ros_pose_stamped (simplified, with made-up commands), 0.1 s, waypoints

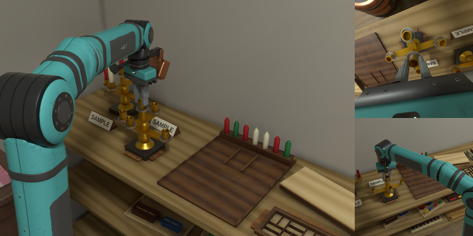R 603 339 199, 0 0 -100, -2 100 0, 25. Camera -80 -537 782, 60 62 -51, 71 -70 -2
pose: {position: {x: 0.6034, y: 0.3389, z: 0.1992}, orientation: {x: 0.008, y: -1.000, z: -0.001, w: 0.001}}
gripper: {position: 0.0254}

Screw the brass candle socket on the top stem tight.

pose: {position: {x: 0.6036, y: 0.3386, z: 0.1998}, orientation: {x: -0.383, y: -0.924, z: -0.001, w: 0.001}}
gripper: {position: 0.0000}
